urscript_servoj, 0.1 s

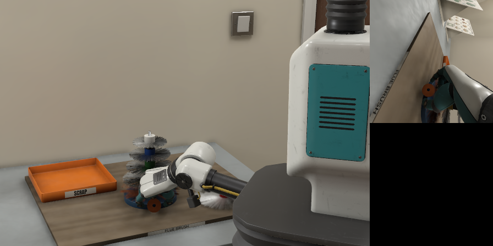R joints 2 4 101 -8 -52 -36, 491 -315 797, 28 -55 -79, 89 46 0, 32, tips 15 15 124, 15 79 125, 6 44 74, -10 40 66, -22 40 60. Torso joints 358. Base. Camera -97 1001 1468, 34 -89 -29, -93 -36 0
servoj([0.0271, 0.0770, 1.7675, -0.1475, -0.9010, -0.6314])
rq_move(170)
set_thumb([0.015, 0.015, 0.124])
set_index([0.015, 0.079, 0.125])
set_middle([0.006, 0.044, 0.074])
set_ring([-0.010, 0.040, 0.066])
set_little([-0.022, 0.040, 0.060])
set_torso([0.358])
set_base([0.000, 0.000, 0.0000])

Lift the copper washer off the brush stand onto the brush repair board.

servoj([0.0293, 0.0807, 1.7555, -0.1459, -0.8903, -0.6290])
rq_move(171)
set_thumb([0.015, 0.015, 0.125])
set_middle([0.006, 0.043, 0.074])
set_little([-0.021, 0.040, 0.060])
set_base([0.000, 0.000, -0.0004])
